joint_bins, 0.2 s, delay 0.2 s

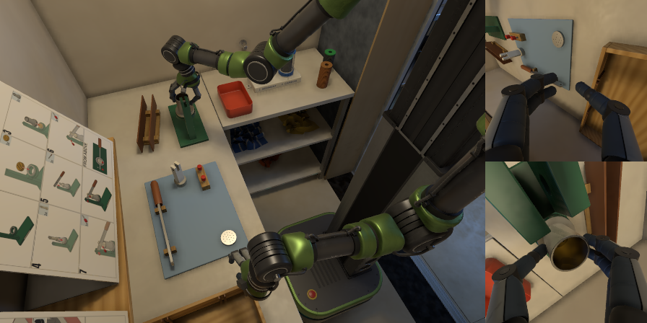R joints 45 29 60 -8 -107 -24, 490 -627 170, 33 -15 -93, 86 -35 36, 52, tips 0 -36 145, 12 32 147, -12 33 147. L joints -5 -2 105 -7 -92 -82, 498 120 198, 20 -56 -80, 6 83 -56, 28, tips 0 23 145, 12 -22 147, -12 -22 147. Torso joints 811. Base. Camera 553 363 993, -18 -58 -80, -94 33 -2

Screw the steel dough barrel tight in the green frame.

129 125 132 125 130 111 105 128 119 130 128 137 130 128 137 130 128 128 128 128 128 128 58 128 128 128 128 128 128 128 128 128 128 128 128 128
